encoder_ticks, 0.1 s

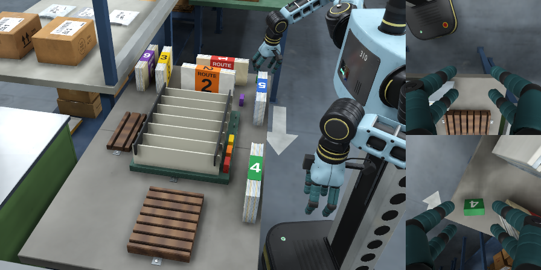R joints 64 125 -93 133 73 -61 0, 230 -494 52, 5 -16 -99, 97 26 1, 48, tips 19 -32 131, 19 32 131, -19 33 131, -19 -32 131. L joints 75 99 -66 137 -82 94 114, 308 342 182, 0 0 -100, 25 97 0, 43, tips 19 30 131, 19 -30 131, -19 -29 131, -19 30 132. Torso joints 734. Base. Camera 625 881 811, -8 -78 -62, -100 8 2
2776,3467,987,3567,2875,1353,2051,48,19,-32,131,19,32,131,-19,33,131,-19,-32,131,2907,3180,1293,3612,1120,3122,3348,43,19,30,131,19,-30,131,-19,-29,131,-19,30,132,734,0,0,2048

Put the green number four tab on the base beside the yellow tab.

2768,3453,968,3559,2850,1374,2065,48,19,-32,131,19,33,131,-19,32,131,-19,-32,131,2906,3180,1292,3613,1120,3122,3347,43,19,30,131,19,-30,131,-19,-29,131,-19,30,131,734,0,0,2048
